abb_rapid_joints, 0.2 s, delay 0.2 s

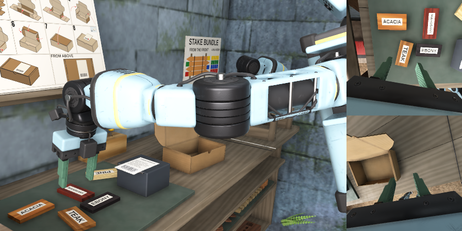R joints 89 40 -67 109 70 -91 69, 508 -157 170, 21 14 -97, -8 -98 -16, 45. L joints 90 71 -72 70 87 -76 -11, 520 589 129, 18 -4 -98, -16 -99 1, 59. Torso joints 456. Base. Camera -93 1075 466, 56 -79 -23, -81 -59 6
T_ROB_R: MoveAbsJ [89.3,39.7,-66.9,108.8,69.7,-90.8,68.7], vmax, fine, tool0;
T_ROB_R: g_MoveTo 44.6;
T_ROB_L: MoveAbsJ [89.8,71.1,-71.5,70.2,86.8,-76.0,-11.3], vmax, fine, tool0;
T_ROB_L: g_MoveTo 59.4;
Set_torso [455.6];
Set_base [0.0,0.0,0.0];

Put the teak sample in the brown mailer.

T_ROB_R: MoveAbsJ [89.3,39.8,-66.9,108.8,69.8,-90.9,68.7], vmax, fine, tool0;
T_ROB_L: MoveAbsJ [88.7,70.7,-71.7,69.9,86.8,-74.8,-11.3], vmax, fine, tool0;
